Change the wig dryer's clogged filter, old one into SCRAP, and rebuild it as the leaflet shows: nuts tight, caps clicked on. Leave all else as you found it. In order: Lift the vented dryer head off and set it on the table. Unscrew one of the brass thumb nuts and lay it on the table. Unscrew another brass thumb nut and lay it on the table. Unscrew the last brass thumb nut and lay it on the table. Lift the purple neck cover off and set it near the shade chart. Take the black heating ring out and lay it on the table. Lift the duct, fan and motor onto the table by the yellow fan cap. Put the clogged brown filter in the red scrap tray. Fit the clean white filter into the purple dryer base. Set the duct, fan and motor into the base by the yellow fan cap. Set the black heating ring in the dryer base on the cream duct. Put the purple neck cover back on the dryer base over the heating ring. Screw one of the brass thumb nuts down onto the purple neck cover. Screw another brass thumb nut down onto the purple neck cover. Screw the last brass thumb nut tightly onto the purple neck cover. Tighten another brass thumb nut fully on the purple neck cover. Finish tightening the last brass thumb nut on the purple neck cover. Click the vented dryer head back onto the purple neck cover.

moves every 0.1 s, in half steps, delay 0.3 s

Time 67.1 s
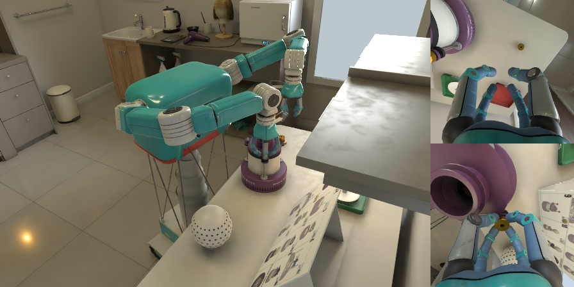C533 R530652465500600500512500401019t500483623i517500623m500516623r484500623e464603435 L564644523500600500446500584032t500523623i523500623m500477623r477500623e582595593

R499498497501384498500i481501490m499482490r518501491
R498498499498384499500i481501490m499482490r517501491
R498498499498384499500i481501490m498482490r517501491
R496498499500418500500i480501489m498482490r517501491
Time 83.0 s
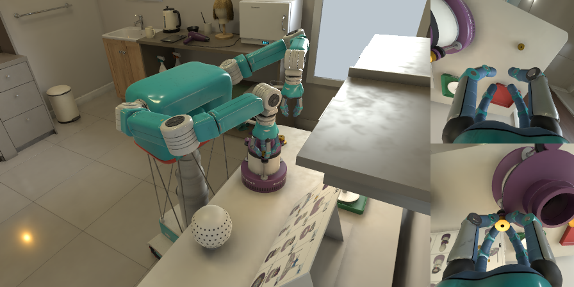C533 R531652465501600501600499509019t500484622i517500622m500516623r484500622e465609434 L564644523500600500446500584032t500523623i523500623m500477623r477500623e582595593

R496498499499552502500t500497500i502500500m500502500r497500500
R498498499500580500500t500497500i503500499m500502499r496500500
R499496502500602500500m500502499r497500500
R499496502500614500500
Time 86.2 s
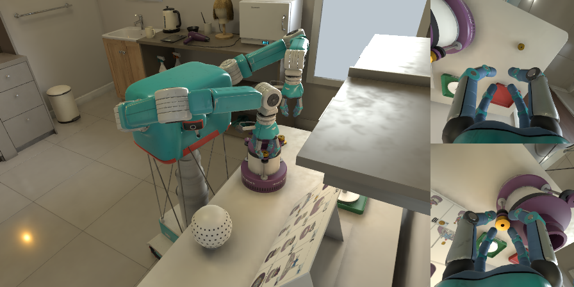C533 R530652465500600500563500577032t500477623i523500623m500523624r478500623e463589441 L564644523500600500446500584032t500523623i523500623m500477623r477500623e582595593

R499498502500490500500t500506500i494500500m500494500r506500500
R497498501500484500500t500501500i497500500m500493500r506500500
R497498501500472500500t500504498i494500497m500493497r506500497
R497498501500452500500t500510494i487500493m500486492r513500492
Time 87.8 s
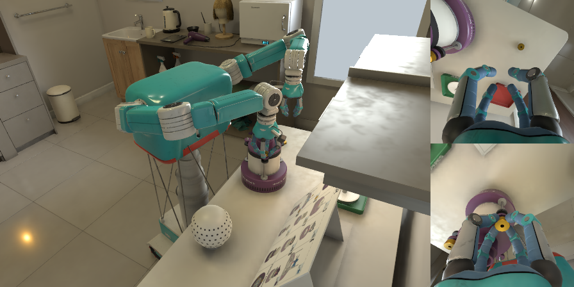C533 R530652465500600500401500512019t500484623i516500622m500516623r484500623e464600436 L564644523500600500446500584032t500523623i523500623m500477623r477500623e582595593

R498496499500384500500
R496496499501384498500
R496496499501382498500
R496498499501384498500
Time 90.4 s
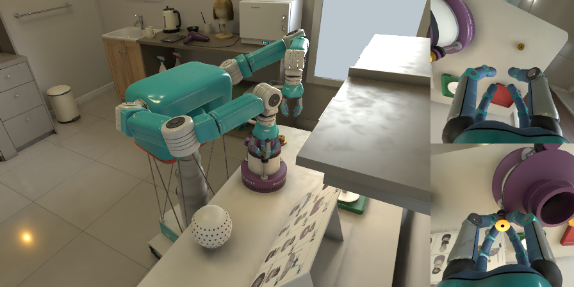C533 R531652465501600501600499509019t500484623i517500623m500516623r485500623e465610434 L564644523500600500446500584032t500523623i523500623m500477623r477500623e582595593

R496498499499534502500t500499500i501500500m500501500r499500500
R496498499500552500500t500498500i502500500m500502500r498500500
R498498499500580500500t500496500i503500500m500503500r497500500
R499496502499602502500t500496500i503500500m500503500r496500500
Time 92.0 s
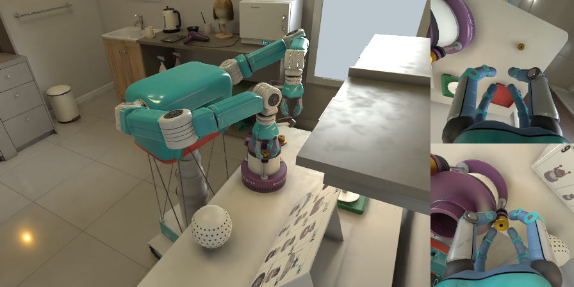C533 R530652465500600499421499438031t500478623i522500623m500523623r477500623e464604435 L564644523500600500446500584032t500523623i523500623m500477623r477500623e582595593

R499498502499616502500
R499498502499616502500
R499496502500616500500e498480506
R497496501500614500500
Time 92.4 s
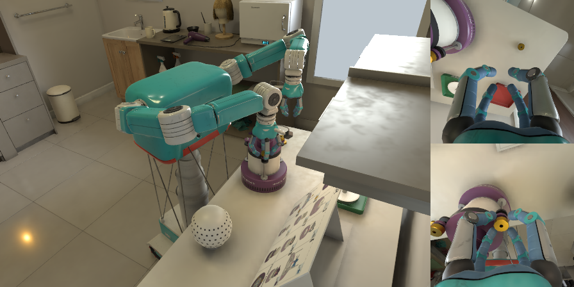C533 R530652465499600500402500521031t500478623i522500623m500523623r477500623e464601436 L564644523500600500446500584032t500523623i523500623m500477623r477500623e582595593

R497496501500618500500
R499496502499616502500
R499498502501616503500
R499498502500616500500
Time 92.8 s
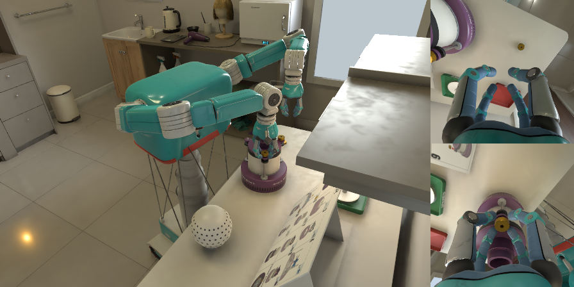C533 R530652465500600500453500588031t500478623i522500623m500523623r477500623e463597437 L564644523500600500446500584032t500523623i523500623m500477623r477500623e582595593

R497496501500616500500
R499496502500608500500
R499498502499568502500
R499496502500526500500
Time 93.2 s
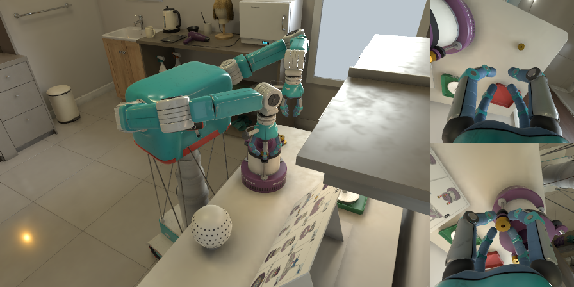C533 R530652465500600501537500593031t500478623i522500623m500523623r477500623e463593438 L564644523500600500446500584032t500523623i523500623m500477623r477500623e582595593

hold
hold
R499498502500496500500t500504500i495500500m500496500r504500500
R499498502500494500500t500505500m500495500
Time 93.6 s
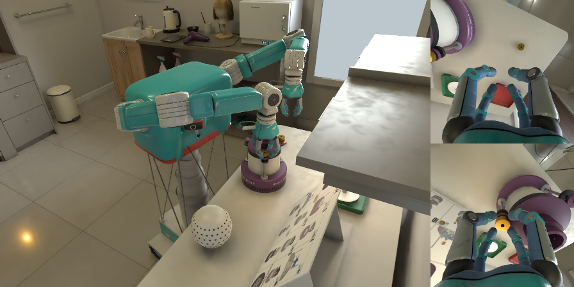C533 R530652465500600500563500577031t500478623i522500623m500523623r477500623e463592439 L564644523500600500446500584032t500523623i523500623m500477623r477500623e582595593

R497498501500492500500i494500500m500495500r504500500
R497498501500486500500t500505500i494500500m500495500r505500500
R499498502500470500500t500499500i499500499m500499500r505500500
R500498500500452500500t500501499i496500498m500497498r501500499
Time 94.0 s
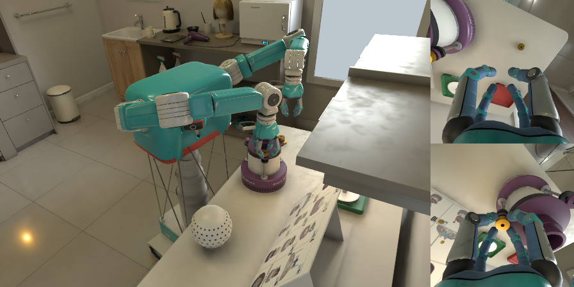C533 R530652465500600501560500580024t500482623i519500624m500519623r481500623e463592439 L564644523500600500446500584032t500523623i523500623m500477623r477500623e582595593

R498498499500422500500t500507497i489500495m500490495r508500496
R497498501500398500500t500511495i483500492m500484493r513500493
R497498501499386497500m500485493
R498496499499384497500
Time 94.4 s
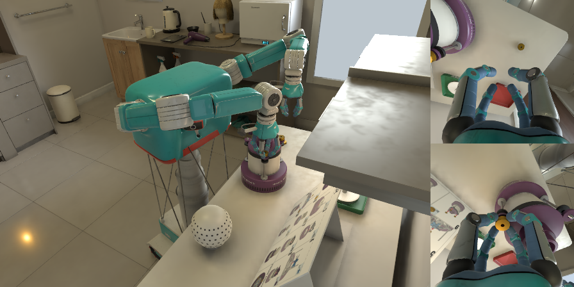C533 R530652465499600501527500596022t500482623i518500624m500518623r482500623e463594438 L564644523500600500446500584032t500523623i523500623m500477623r477500623e582595593

R498496499500384500500
R498498499500384500500i484500492m500485492r514500493
R498498499501384498500t500511495i483500491m500483491r516500492
R497496501499384497500t500509496i485500493m500485493r514500494
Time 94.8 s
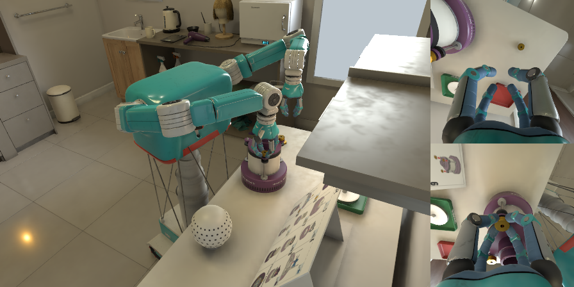C533 R530652465499600500445500584020t500484623i516500623m500517623r483500622e464598437 L564644523500600500446500584032t500523623i523500623m500477623r477500623e582595593

R497496501499384497500t500511495i483500491m500483492r516500492e500510496
R498498499501382498500t500512494i481500490m500482491r518500491
R496498499500384500500t500513493i480500489m500481490r518500490
R496498499500384500500
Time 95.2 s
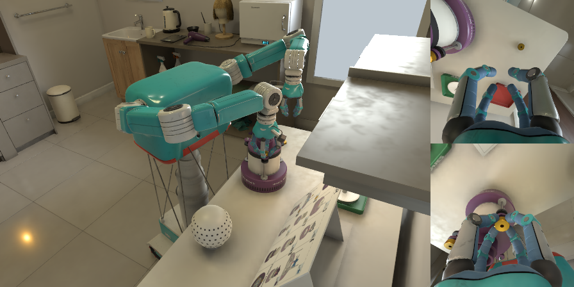C533 R530652465500600499401500512020t500484623i516500623m500517623r483500623e464601436 L564644523500600500446500584032t500523623i523500623m500477623r477500623e582595593

R496498499500382500500
R496498499501382498500
R496498499501384498500
R496498499501384498500
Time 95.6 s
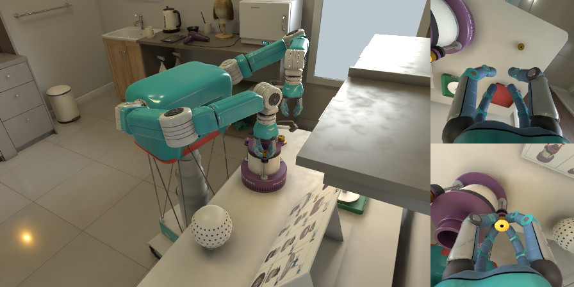C533 R531651465500600499427500431019t500483623i516500623m500516623r483500622e465605435 L564644523500600500446500584032t500523623i523500623m500477623r477500623e582595593

R496498499500384500500
R496498499498386499500
R496498499501384498500
R496498499501384498500
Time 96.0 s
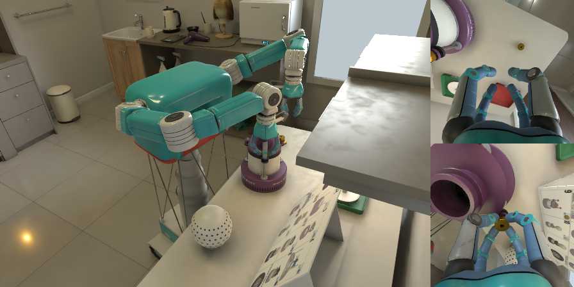C533 R531651465501600500505500400019t500483623i516500623m500516623r483500622e465607435 L564644523500600500446500584032t500523623i523500623m500477623r477500623e582595593

R496496499500382500500
R496496499500384500500
R496496499501384498500
R496494499501392498500
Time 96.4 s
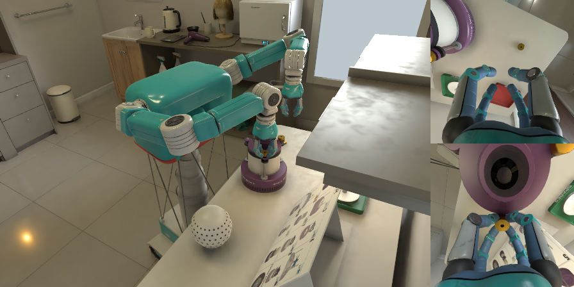C533 R530651465501600500580500440019t500484623i516500623m500516623r484500622e465610434 L564644523500600500446500584032t500523623i523500623m500477623r477500623e582595593

R496490499498432499500
R498490499
R498492499500496500500
Rt500511495i483499491m500484492r515499493
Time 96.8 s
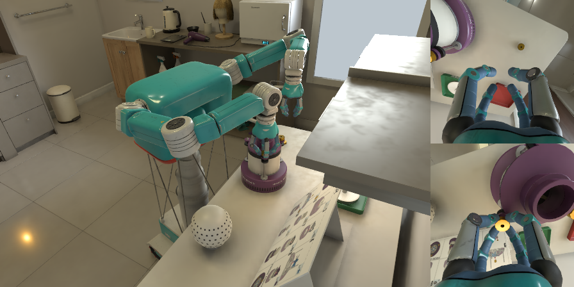C533 R530651465500600501600500507019t500484622i516500623m500517623r484500622e466611435 L564644523500600500446500584032t500523623i523500623m500477623r477500623e582595593

Rt500509496i486499493m500487494r512499495
Ri486499493r512499494
R497492501i486499493r512499494 Lt500501500i501500501m500499500r499500500
R497472501i486499493r513499494
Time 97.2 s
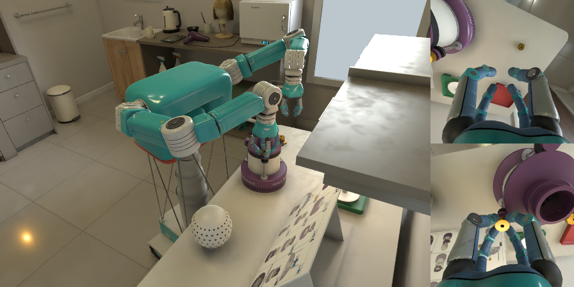C533 R530650465500600501600500509020t500484623i516500623m500517623r483500622e466611435 L564644523500600500446500584032t500523623i523500623m500477623r477500623e582595593

R497450501500502500500 Li501500500
R495442502500508500500e495464507
R487450499500520500500e486452503
R477478493500540500500e474464490
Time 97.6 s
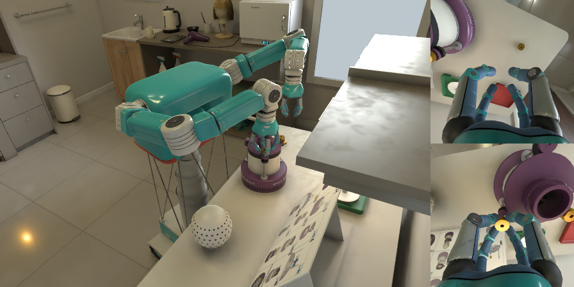C533 R530645465500600501600500509020t500484623i516500623m500517623r483500622e466608435 L564644523500600500446500584034t500523623i523500623m500477623r477500623e582595593

R464508488500560500500e467486476
R450534485499582502500
R441552481499600502500 L497496497
R437560479500608500500t500510495i485499493m500486493r514499493 L487492480
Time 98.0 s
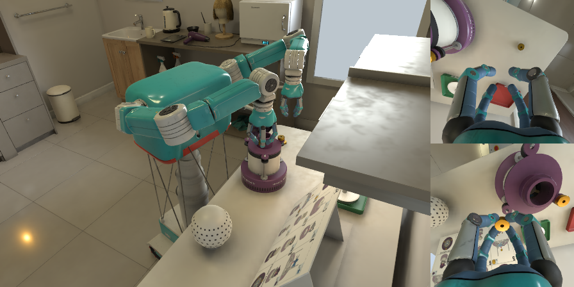C533 R526641463501600501598500480020t500484623i516500623m500517623r483500623e461601433 L564644523500600500446500584034t500524623i524500623m500477623r476500623e582595593

R435564479500612500500t500511494i483499491m500484492r515499492 L476486458
R436568477499612502500t500512494i481499490m500482491r517499491 L465478430
R437570479499612502500t500513493i480499489m500481490r518499490 L457474412
R441580481500604500500i480499489r518499490 L451474405e473482399
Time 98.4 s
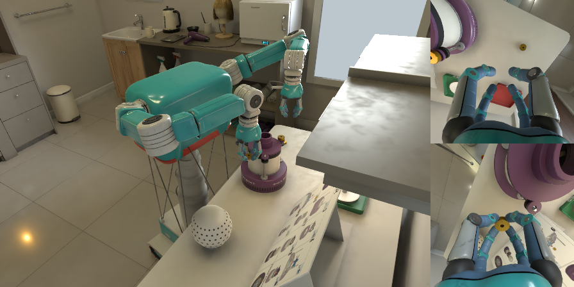C533 R513654459501600500556500417020t500484623i516500623m500517623r483500622e448605424 L562643518500600500446500584034t500524623i524500623m500477623r476500623e581594588

R446594483500592500500i480499489r518499490e456546476 L453476408e467482405
R462598487500566500500 L460492426
R477596493499542502500 L474512447
R490574498499520502500t500509496i486499493m500487493r512499494 L486524471
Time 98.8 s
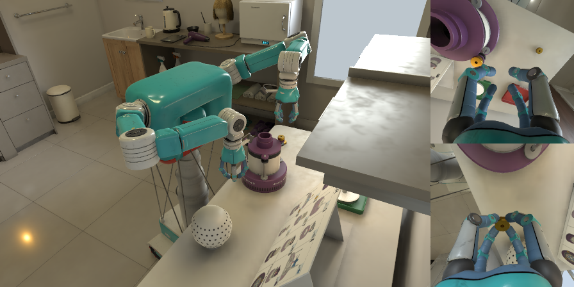C533 R500672454501600500483500401019t500484622i516500623m500517623r484500622e437612418 L552638498501600500446500584034t500524623i524500623m500477623r476500623e576591567

R496548500498508499500i486499493r512499494 L492530488
R497522501i486499493r512499494 L496520499
Ri486499493r512499494 L499506502
R499498502i486499493m500487494r512499494
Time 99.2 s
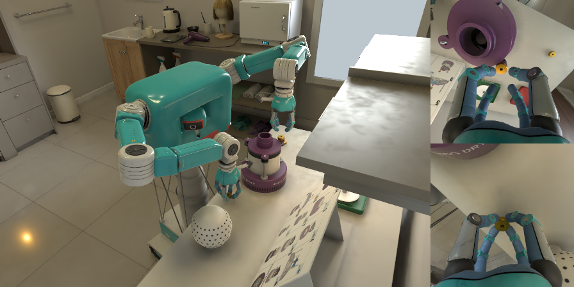C533 R497689453500600499464500407020t500484623i516500623m500517623r483500622e436621416 L549643490501600500446500584034t500524623i524500623m500477623r476500623e574593558

Ri486499493r512499494
R500496500
hold
R500498500
R499502502i486499493r512499494
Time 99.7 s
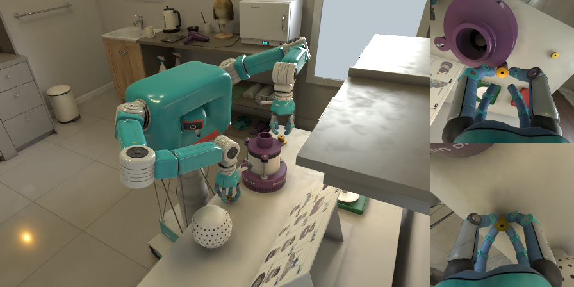C533 R497690453500600499464499407020t500484623i516500623m500517623r483500622e436622416 L549644490501600500446500584034t500524623i524500623m500477623r476500623e574594558

R497506501i486499493r512499494
R497506501i486499493r512499494
R500506500i486499493r512499494
R499506502i486499493r512499494
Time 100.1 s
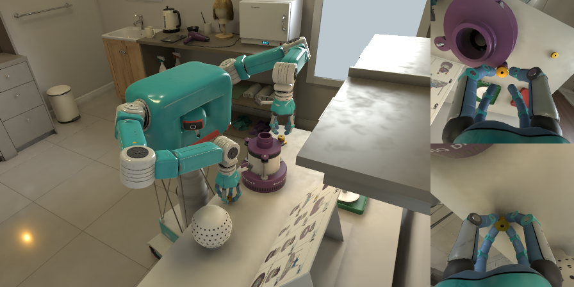C533 R497691453500600499464499407020t500484623i516500623m500517623r483500622e436622416 L549644490501600500446500584034t500524623i524500623m500477623r476500623e574594558

R499496502i486499493r512499494
Rt500510495i484499492m500485493r514499493
Ri484499492r514499493
Ri484499492r514499493
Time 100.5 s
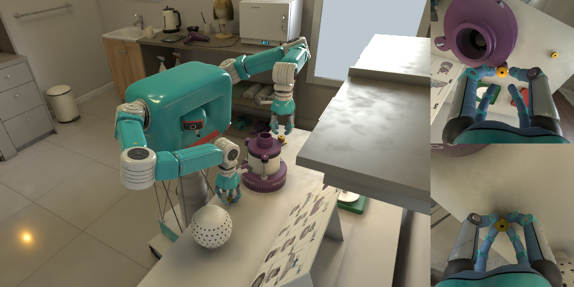C533 R497692453501600499464499407020t500484623i516500623m500517623r483500622e436623416 L549644490501600500446500584034t500524623i524500623m500477623r476500623e574594558

Ri484499492r514499493
Ri484499492r514499493
Ri485499493r513499494
R497498501t500505498i493499497m500493497r507499497 L499502502500516500500
Rt500499500i501500500m500501500r499500500 L499508502500542500500
R500486500t500498500i501500500m500502500r498500500 L497512501500562500500
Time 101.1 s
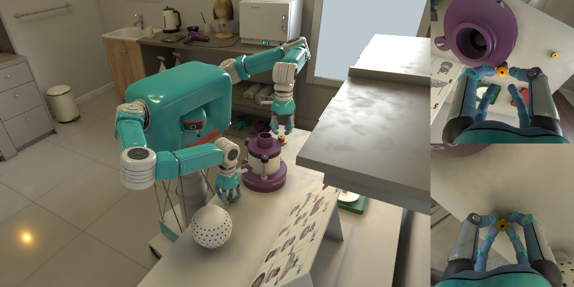C533 R497692453500600499464499407020t500484623i516500623m500517623r483500622e436623416 L549644490501600500446500584034t500524623i524500623m500477623r476500623e574594558

R500466500t500497500i502500500m500503500r497500500 L497516501500572500500
R497442501500506500500t500497500i503500500m500503500r497500500 L497516501499560497500
R497426503500516500500t500497500i504500500 L499514502501538498500
R496408500500538500500m500502500 L499514502500518500500
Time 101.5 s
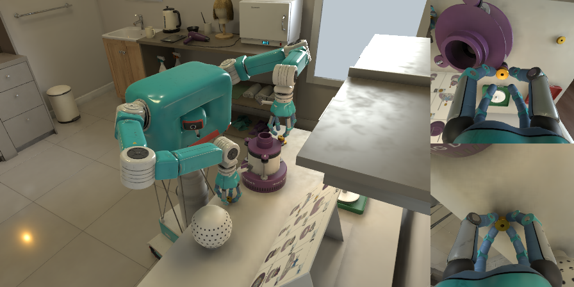C533 R497689453500600499464499407024t500481623i518500624m500519623r481500622e436621416 L549647490500600500484500599034t500524623i524500623m500477623r476500623e575598558

R494392498502562501500t500498500r499500500 L500518500
R493382497502578501500m500501500r499500500 L497512501
R491380496500584500500e482428512 L497504501
R492388499500578500500
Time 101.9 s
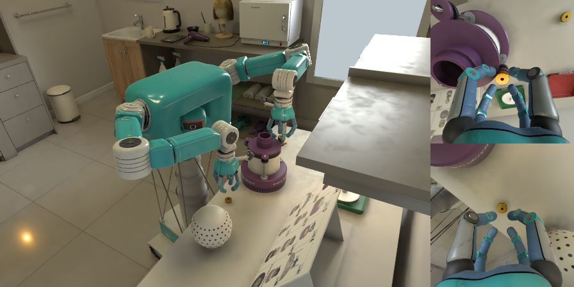C533 R496670453500600499439500420030t500478623i522500624m500522623r479500623e434611417 L549651490500600500502500600034t500524623i524500623m500477623r476500623e576601558

R494404500500568500500
R494424498500554500500
R494446498500538500500
R496468500500522500500
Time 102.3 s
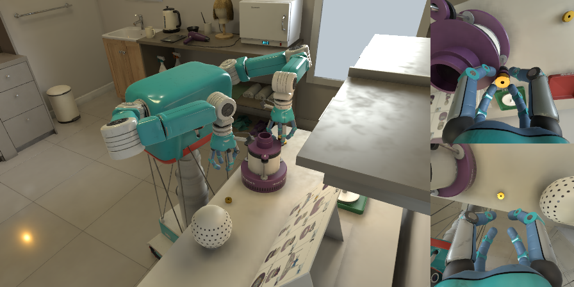C533 R495647452500600499406500466031t500477623i522500624m500522623r478500623e430597419 L549652490500600500502500600034t500524623i524500623m500477623r476500623e576601558

R497486501
hold
hold
R499498502
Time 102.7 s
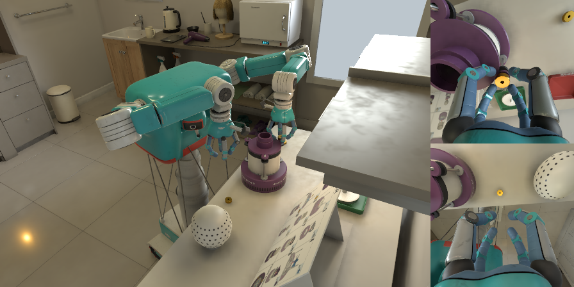C533 R494639451500600499401500485031t500477623i522500624m500522623r478500623e429593421 L549652490500600500502500600034t500524623i524500623m500477623r476500623e576601558

hold
hold
R499500502
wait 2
Lt500499500m500501500r501500500
Lt500495500i496500500m500506500r505500500
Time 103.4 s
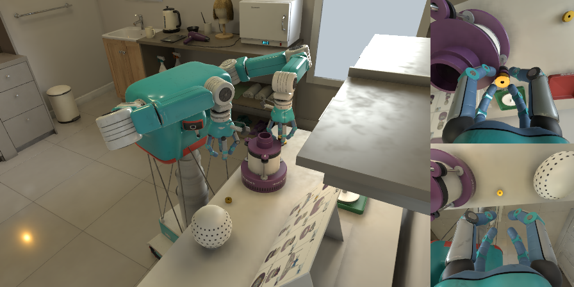C533 R494640451500600499401500485031t500477623i522500624m500522623r478500623e429594421 L549652490500600500502500600034t500524623i524500623m500477623r476500623e576601558

hold
Lt500495500i496500500m500506500r505500500
L497496501t500495500i495500500m500506500r505500500
Lt500497500m500506499r505500500
Lt500500499i495500500m500501499r501500499
L497498501500498500500t500496499i497500499m500506498r505500498
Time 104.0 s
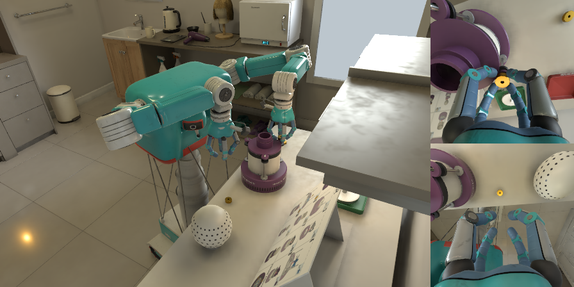C533 R494640451500600499401500485031t500477623i522500624m500522623r478500623e429594421 L549652490500600500502500600023t500519623i520500623m500482624r481500623e576601558

L499498502500496500500t500490496i490500495m500513494r512500494
L499498502500492500500t500486493i484500491m500520489r519500490
L497496501500486500500t500489494i487500493m500517491r516500492e497490501
L497496501500472500500m500516492r515500493
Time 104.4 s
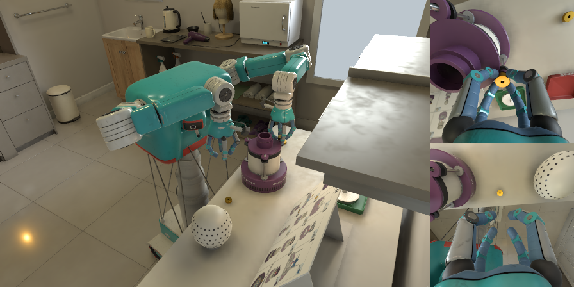C533 R494640451500600499401500485031t500477623i522500624m500522623r478500623e429594421 L549652490500600500501500600022t500518624i517500623m500483624r482500624e576601558

L497496501500452500500t500490495i488500494
L497496501500422500500
L497496501500398500500
L497496501499388502500e493480502
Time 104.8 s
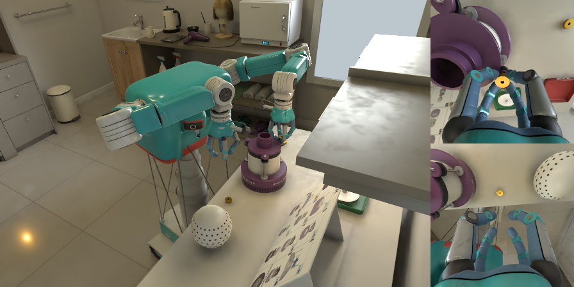C533 R494640451500600499401500485031t500477623i522500624m500522623r478500623e429593421 L549652490501600500484500599020t500517623i516500622m500484623r483500623e576599558

L497496501499384502500t500489495i487500494m500517492
L497496501500382500500t500488495i486500493m500518491r517500492
L497496501500382500500t500487494i484500492m500520490r519500491
L497496501499384502500t500488495i486500493m500518491r517500492e492478503
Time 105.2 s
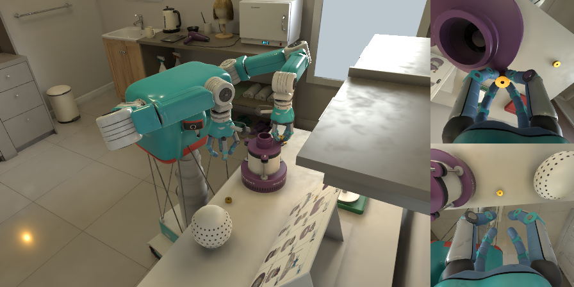C533 R494640451500600499401500485031t500477623i522500624m500522623r478500623e429594421 L549652490500600500421500562020t500517623i516500622m500484623r483500623e575596558

L497496501499384502500t500489494i487500493m500517491r516500492
L497496501500384500500t500488494i485500492m500519490r517500491
L497496501500384500500t500486493i483500491m500521489r519500490
L497496501499382502500i482500490m500522488r520500489e488476502
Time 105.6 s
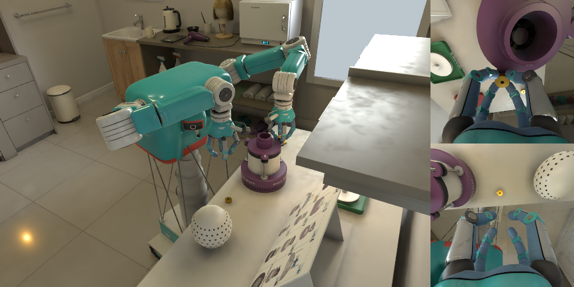C533 R494640451500600499401500485031t500477623i522500624m500522623r478500623e429593421 L549652490500600501402500479020t500516623i516500623m500484624r484500623e573591558

L497496501499384502500t500487493i484500491m499520489r518500490
L496494500500384500500t500489495i486500493m499518491r516500492
L496494500500382500500t500487493i484500491m499520489r518500490
L496496500500384500500t500486493i482500490m499522488r520500489e482472502
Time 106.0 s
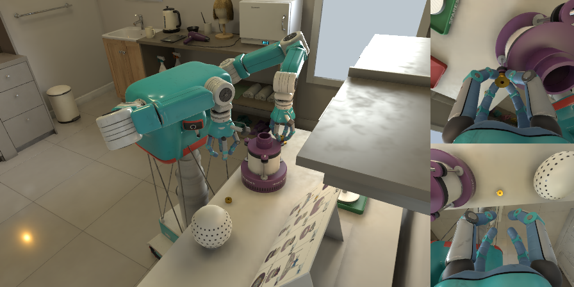C533 R494640451500600499401500485031t500477623i522500624m500522623r478500623e429593421 L549652490499600501453500412019t500516623i516500622m500484624r484500623e571587558

L496496500500384500500
R497496501 L496494500500384500500r519500489
L496494500499386502500
L496494500499384502500e477470499
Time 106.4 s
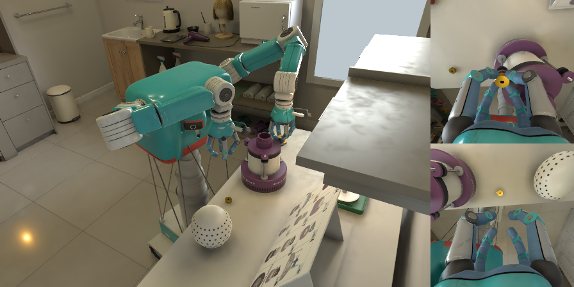C533 R494640451500600499401500485031t500477623i522500624m500522623r478500623e429594421 L549652490499600501538501407019t500516623i517500622m500484624r484500623e567581558

L496494500500384500500
L496494500500384500500
L496496500499384502500
L496494500499384502500
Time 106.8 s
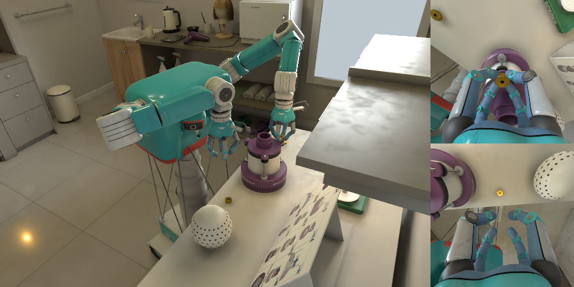C533 R494640451500600499401500485031t500477623i522500624m500522623r478500623e429594421 L549652490499600500595501469019t500517623i517500622m500484624r484500623e563576558

L496494500500392500500
L496494500500432500500e475478492
hold
hold
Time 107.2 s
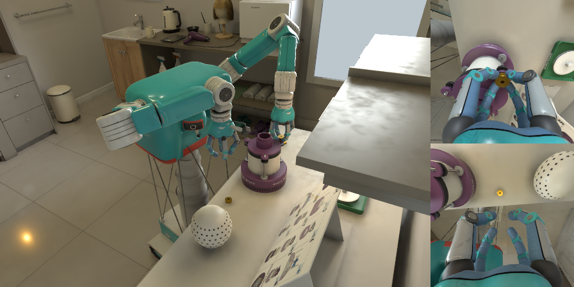C533 R494640451500600499401500485031t500477623i522500624m500522623r478500623e429594421 L549652490500600499586501552019t500517623i516500622m500484624r484500623e557570557

L496496500500500500500
hold
hold
L496494500500508500500t500489494i486500493m500516492r515500493
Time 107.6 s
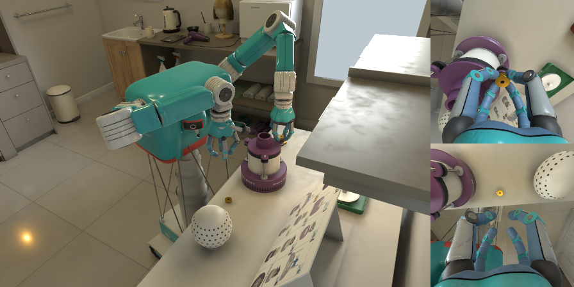C533 R494640451500600499401500485031t500477623i522500624m500522623r478500623e429593421 L549652490500600499573500568019t500517623i516500622m500484623r484500623e555569557

L496494500500516500500t500496498i495500498m500506498r505500498
L496496500500534500500t500501500i501500500m500499500r499500500
L496496500500554500500t500502500i502500500m500498500r498500500
L497496501500580500500t500503500i503500500m500497500r497500500
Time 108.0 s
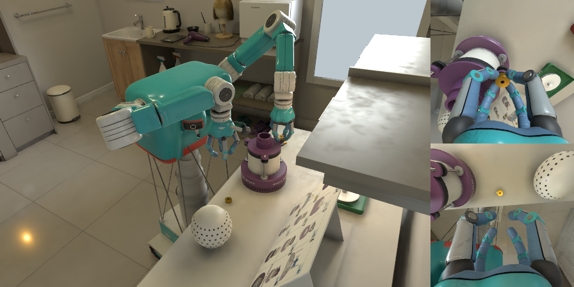C533 R494640451500600499401500485031t500477623i522500624m500522623r478500623e429593421 L549652490501600499575500566020t500517623i516500622m500484624r484500623e556569557

L500496500500600500500t500503500i504500500m500495500r496500500
L500498500500610500500t500503499i504500500m500494499r496500499
L499498502499612497500
L499498502499612497500m500498500
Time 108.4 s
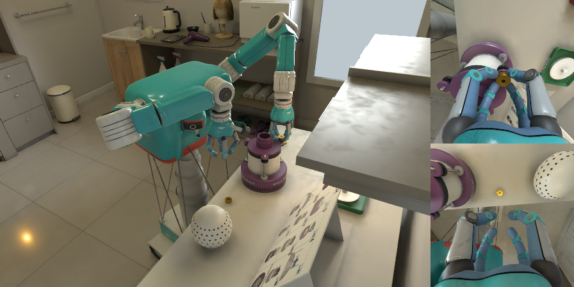C533 R494640451500600499401500485031t500477623i522500624m500522623r478500623e429593421 L549652490500600500597500525026t500521624i519500623m500482624r480500624e561573558

L499498502500612500500e518524503
L499498502500612500500t500499500
L499496502499612497500
L499496502499612497500
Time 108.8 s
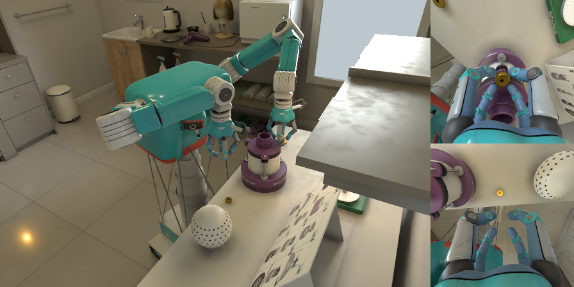C533 R494640451500600499401500485031t500477623i522500624m500522623r478500623e429593421 L549652490499600500583500445033t500523623i522500623m500477623r477500623e566579558

L495498502501612498500r499500501
L497498503501614498500
L499498502500612500500e512520498
L499498502500612500500
